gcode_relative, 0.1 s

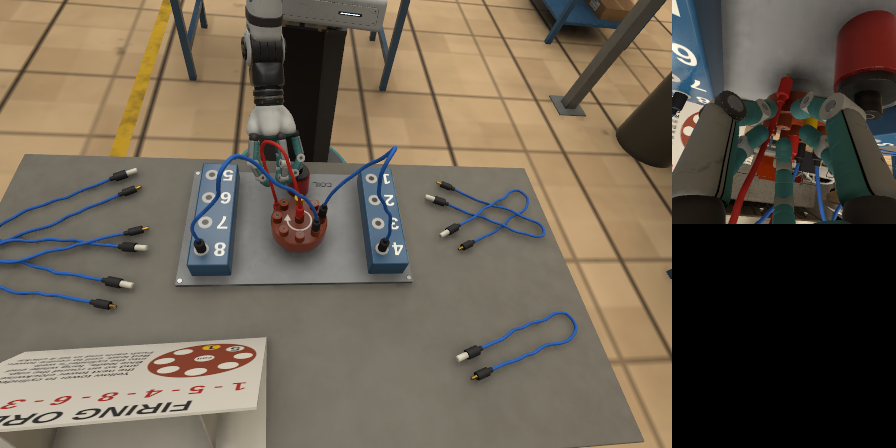R 547 -3 913, 60 14 -78, 27 89 37, 33, tips 0 -25 147, 23 -7 147, 14 20 146, -14 19 147, -23 -8 146. Base. Camera 1055 63 1537, -54 9 -84, -2 99 12

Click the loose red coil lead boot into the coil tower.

G91 G1 X5.5 Y0.0 Z-1.8 A0.0 B0.0 C0.0 S32.5
